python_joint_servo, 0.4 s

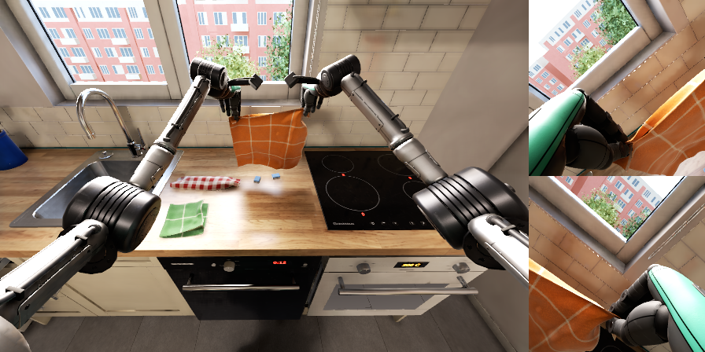R joints 70 18 -42 64 29 -61 24, 725 -132 489, 35 4 -94, 93 10 35, 0, tips 13 40 125, 20 48 125, 3 47 125, -13 47 121, -28 49 109. L joints 66 3 -26 59 13 -66 16, 725 91 477, 31 -3 -95, -95 10 -31, 0, tips 14 -38 126, 18 -51 126, 3 -48 126, -13 -47 122, -28 -49 110. Torso joints 423. Base. Head 0 39. Camera 85 0 734, 78 0 -63, 0 -100 0
right.servo_j([1.227, 0.313, -0.738, 1.118, 0.510, -1.071, 0.419])
right.gripper.move(0.000)
right.move_thumb(0.013, 0.040, 0.125)
right.move_index(0.020, 0.048, 0.125)
right.move_middle(0.003, 0.047, 0.125)
right.move_ring(-0.013, 0.047, 0.121)
right.move_little(-0.028, 0.049, 0.109)
left.servo_j([1.157, 0.058, -0.447, 1.023, 0.232, -1.154, 0.276])
left.gripper.move(0.000)
left.move_thumb(0.014, -0.038, 0.126)
left.move_index(0.018, -0.051, 0.126)
left.move_middle(0.003, -0.048, 0.126)
left.move_ring(-0.013, -0.047, 0.122)
left.move_little(-0.028, -0.049, 0.110)
torso.move(0.423)
base.move(0.000, 0.000, 0.000)
head.move(0.001, 0.680)

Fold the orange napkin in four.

right.servo_j([1.223, 0.319, -0.736, 1.133, 0.510, -1.077, 0.423])
right.move_thumb(0.018, 0.066, 0.114)
right.move_index(0.020, 0.036, 0.119)
right.move_middle(0.005, 0.041, 0.122)
right.move_little(-0.028, 0.050, 0.109)
left.servo_j([1.151, 0.061, -0.447, 1.040, 0.230, -1.161, 0.279])
left.move_thumb(0.018, -0.066, 0.114)
left.move_index(0.019, -0.037, 0.120)
left.move_middle(0.005, -0.040, 0.122)
left.move_ring(-0.013, -0.048, 0.122)
left.move_little(-0.028, -0.050, 0.110)
base.move(0.001, 0.000, 0.000)
head.move(0.003, 0.681)
